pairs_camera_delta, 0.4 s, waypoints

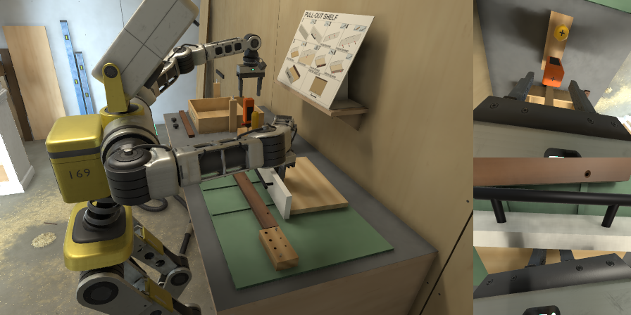R 146 78 1049, -2 88 48, -48 -43 77, 23. L 56 -276 1271, -2 88 48, -96 11 -25, 69. Base. Camera 1431, 2 -88 -48

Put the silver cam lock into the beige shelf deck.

R: position x=+0 y=-10 z=-5 rotation rx=+0.3 ry=+0.4 rz=+0.3 grip=-23 | L: position x=+0 y=+0 z=+0 | base forward=+0 left=+0 turn_left=+0.0
